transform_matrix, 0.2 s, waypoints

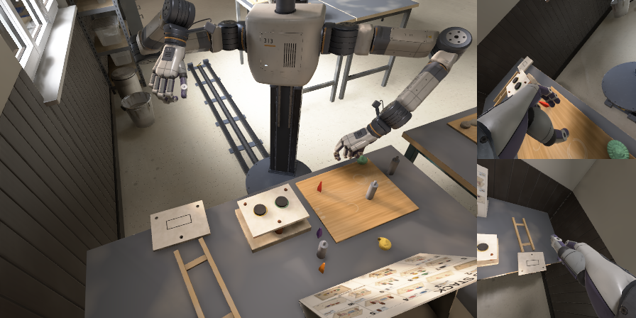R 540 -230 442, 0 0 -100, 99 -11 0, 0, tips 65 95 80, 23 81 105, 5 84 111, -13 79 106, -32 69 91. L 355 302 112, 0 -1 -100, -26 96 -1, 54, tips 15 -12 124, 24 -81 125, 6 -81 125, -10 -40 66, -21 -39 59. Base. Camera 1163 163 878, -66 -25 -71, -27 96 -8
right matrix: 0.110 0.994 0.000 0.540 0.994 -0.110 -0.003 -0.230 -0.003 0.000 -1.000 0.442; gripper: 0.000; thumb: 0.065 0.095 0.080; index: 0.023 0.081 0.105; middle: 0.005 0.084 0.111; ring: -0.013 0.079 0.106; little: -0.032 0.069 0.091
left matrix: -0.965 -0.264 -0.001 0.355 -0.264 0.965 -0.011 0.302 0.003 -0.010 -1.000 0.112; gripper: 0.054; thumb: 0.015 -0.012 0.124; index: 0.024 -0.081 0.125; middle: 0.006 -0.081 0.125; ring: -0.010 -0.040 0.066; little: -0.021 -0.039 0.059
base: 0.000 0.000 0.000

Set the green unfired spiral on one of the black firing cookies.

right matrix: 0.111 0.994 0.000 0.540 0.994 -0.111 -0.004 -0.230 -0.004 0.000 -1.000 0.442; thumb: 0.064 0.096 0.080; index: 0.024 0.081 0.105; ring: -0.014 0.078 0.106; little: -0.031 0.069 0.091
left matrix: -0.996 -0.084 -0.001 0.327 -0.084 0.996 -0.006 0.327 0.001 -0.006 -1.000 0.111; middle: 0.006 -0.082 0.125; ring: -0.010 -0.041 0.066
